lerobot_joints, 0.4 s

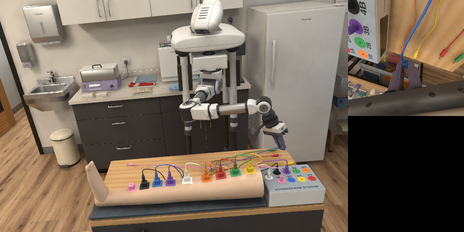R joints 30 87 -81 104 -91 77 134, 730 262 987, 11 37 -92, -85 -44 -28, 11. Torso joints 664. Base. Camera 1872 -174 1712, -91 -4 -42, 0 100 -9
{"j1.pos": 30.1, "j2.pos": 87.2, "j3.pos": -80.7, "j4.pos": 103.7, "j5.pos": -90.7, "j6.pos": 76.8, "j7.pos": 133.9, "grip.pos": 10, "t1.pos": 664.1, "forward.pos": 0.0, "left.pos": 0.0, "turn_left.pos": 0.0}

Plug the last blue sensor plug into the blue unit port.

{"j1.pos": 24.0, "j2.pos": 96.7, "j3.pos": -84.8, "j4.pos": 96.4, "j5.pos": -98.2, "j6.pos": 80.5, "j7.pos": 112.6, "grip.pos": 0, "t1.pos": 664.1, "forward.pos": 0.0, "left.pos": 0.0, "turn_left.pos": 0.0}
